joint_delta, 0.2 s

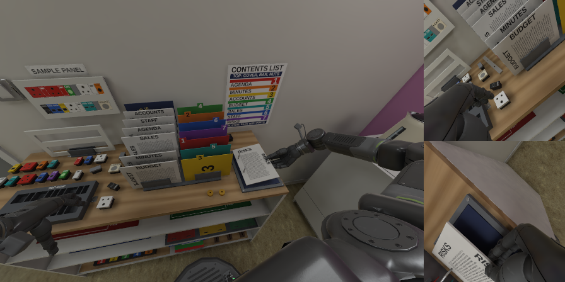R joints 53 88 -83 78 146 -59 61, 373 -468 57, 27 94 -19, 13 -23 -97, 0, tips 16 40 124, 21 53 126, 5 52 125, -13 48 121, -27 49 110. L joints 72 84 -75 137 63 -58 40, 359 267 144, 0 0 -100, -94 34 0, 96, tips 15 12 123, 21 -106 124, 4 -106 125, -13 -107 122, -28 -104 102. Torso joints 331. Base. Camera 75 -36 580, 67 -31 -67, -41 -91 1

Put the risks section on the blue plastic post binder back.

R507507506530441526543500t500510497i499493498m500499500r501498499l500500500 B500500500
